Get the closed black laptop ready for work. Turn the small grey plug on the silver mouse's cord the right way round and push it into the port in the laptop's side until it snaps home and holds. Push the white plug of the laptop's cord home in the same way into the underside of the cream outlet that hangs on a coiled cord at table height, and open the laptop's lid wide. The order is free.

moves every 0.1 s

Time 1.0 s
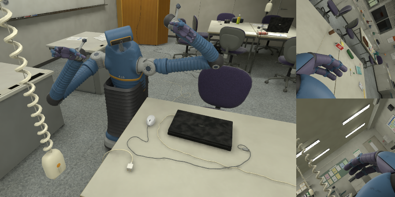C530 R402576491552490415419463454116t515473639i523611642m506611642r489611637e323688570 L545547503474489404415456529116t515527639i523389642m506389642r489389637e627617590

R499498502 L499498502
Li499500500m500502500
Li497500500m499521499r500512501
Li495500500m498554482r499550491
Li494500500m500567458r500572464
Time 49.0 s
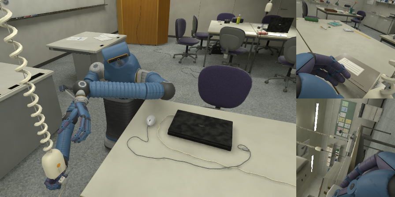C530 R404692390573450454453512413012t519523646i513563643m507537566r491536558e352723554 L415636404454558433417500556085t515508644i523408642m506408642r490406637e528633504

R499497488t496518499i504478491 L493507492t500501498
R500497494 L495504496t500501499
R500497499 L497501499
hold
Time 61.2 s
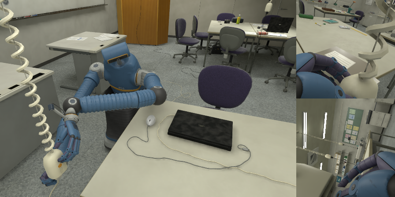C530 R404676386569443456449505414013t513523645i516563643m506538566r491536558e355713549 L407650389454557432418502557052t517485647i524419642m507418642r489423637e516638501

L495506503
hold
hold
L495506502
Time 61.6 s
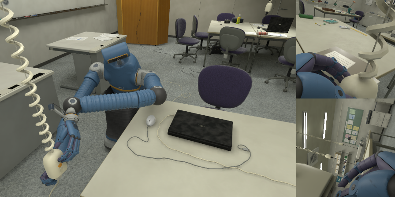C530 R404676387569443456449505414013t513523645i516563643m506538566r491536558e355713549 L407649390454557432418502557052t517485647i524419642m507418642r489422637e516638501

hold
hold
hold
R506485502500500499500 L495507502
R507485502502500498500 L494507503
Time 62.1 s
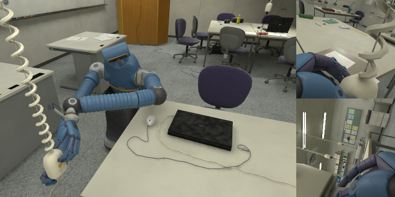C530 R404676387569443455449507414013t513523645i516563643m506538566r491536558e355713549 L407649390454557432418502557052t517485647i524419642m507418642r489422637e516638501

R507485502502500498500 L494508503
R507484502502500498500
R508483502 L494509502
R508483501 L493510503
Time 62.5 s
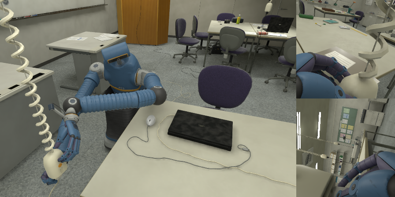C530 R404676387568444452449511415012t513523645i516563643m506538566r491536558e355717550 L407650390455557432418502557052t518485647i524418642m507418642r489422637e516639501

R508482501499500499500
R508481501 L493511502
hold
R508481500
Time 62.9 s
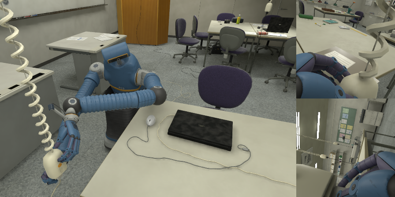C530 R404675387567444452449512415012t513523645i516563643m506538566r491536558e356717551 L406650390454557432418502557052t519484647i524418642m507418642r489422637e516639501

hold
hold
hold
hold
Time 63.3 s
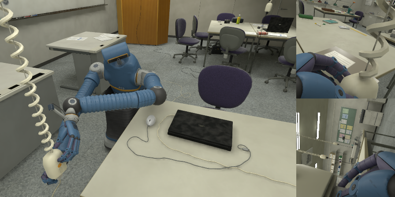C530 R404675387567444452449512415012t513523645i516563643m506538566r491536558e356717550 L406650390454557432418502557052t519484647i525418642m507418642r489422637e516639501

hold
hold
hold
hold
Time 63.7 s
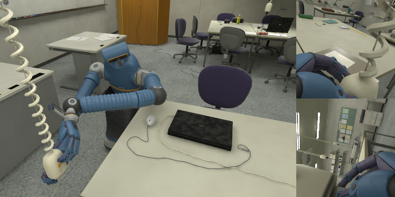C530 R404675387567444452449513415012t513523645i516563643m506538566r491536558e356717550 L406650390454557432418502557052t519484647i525418642m507418642r489422637e516639501

hold
hold
R505486502 L495507502
R503491502 L497503502
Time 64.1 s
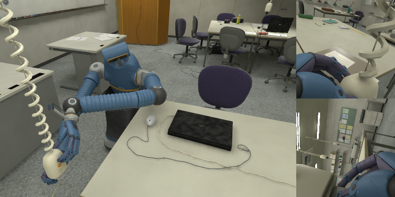C530 R404675387567443452449512415012t513523645i516563643m506538566r491536558e356718551 L406650390454557432418502557052t519485647i524418642m507418642r489423637e516639501

R502494502 L498500501
R500497502 L499497501
R500499501 L499496501
R500499501 L499496501t501474499i498521496m500513497
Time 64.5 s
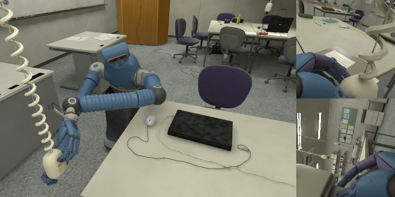C530 R404676387567443453449511414013t515523645i517563643m506538566r491536558e355717550 L406649390454558433418501557052t516486647i523419642m506419642r489423637e516638501

R500499502500500500500
hold
hold
hold
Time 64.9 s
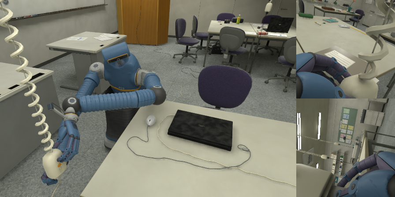C530 R404676387567443453449512415013t515523645i518563643m507538566r491536558e355717550 L406649390454558433418501557053t516486647i524419642m506419642r489423637e516638501

hold
hold
R501499502 Lt503474499
Rt500533497
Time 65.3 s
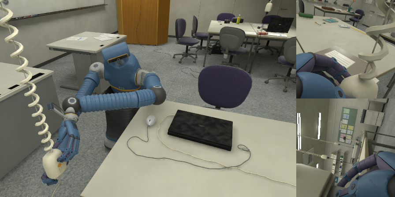C530 R404676387567443453449512415012t516523645i518563643m507537566r491536558e356717550 L406649390454558433418501557053t516487647i524419642m506419642r489423637e516638501

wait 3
R500498502
R500497502 Lt504472499r500503500
R500496502 L499497502
R500495502 L499498502
